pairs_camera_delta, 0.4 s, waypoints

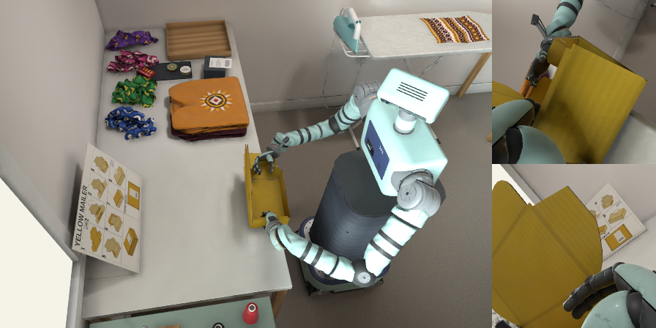R 79 30 1583, 8 79 -61, -99 -2 -15, 32, tips 15 16 105, 18 59 105, 4 62 106. L 74 238 1494, -36 41 84, 1 90 -43, 12, tips 13 -30 104, 18 -54 105, 3 -53 105. Base. Camera 1368, 4 -59 -81

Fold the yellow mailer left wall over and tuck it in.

R: position x=+0 y=+1 z=+0 rotation rx=-0.1 ry=+0.1 rz=+0.0 grip=+5 thumb thumb_x=-5 thumb_y=-4 thumb_z=-1 index index_x=+0 index_y=+0 index_z=+0 middle middle_x=-2 middle_y=+2 middle_z=-1 | L: position x=+0 y=+0 z=+0 rotation rx=+0.1 ry=+0.0 rz=+0.0 grip=-3 thumb thumb_x=+1 thumb_y=-3 thumb_z=-1 index index_x=+0 index_y=+1 index_z=+0 middle middle_x=+0 middle_y=+1 middle_z=+0 | base forward=+0 left=+0 turn_left=+0.0
